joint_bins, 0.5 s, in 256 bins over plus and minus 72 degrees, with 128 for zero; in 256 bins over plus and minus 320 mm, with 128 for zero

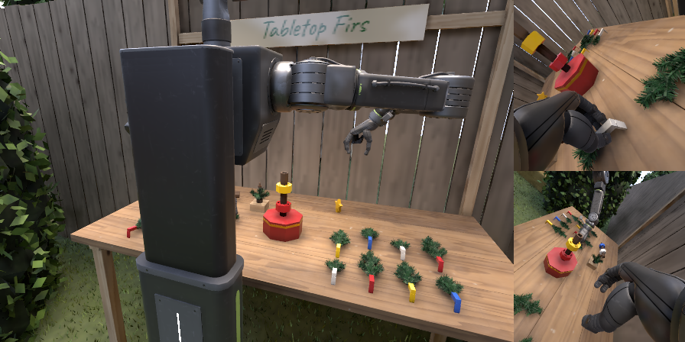R joints 79 71 -83 92 -60 69 114, 483 -321 322, -1 0 -100, 18 98 0, 45, tips 13 10 105, 20 68 106, 6 69 105, -8 34 55, -18 33 50. L joints 56 47 -108 91 105 -23 -70, 379 147 30, 3 0 -100, 0 100 0, 8, tips 12 -27 105, 21 -46 106, 5 -48 105, -8 -34 55, -18 -33 49. Torso joints 780. Base. Camera -557 -318 541, 90 33 -29, 34 -94 0

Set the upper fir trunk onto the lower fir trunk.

128 128 128 128 128 128 128 145 128 128 128 128 128 128 128 128 128 128 128 128 128 128 128 128 119 138 108 144 115 112 0 128 127 127 128 129 128 128 129 127 128 128 127 128 128 127 128 128 128 128
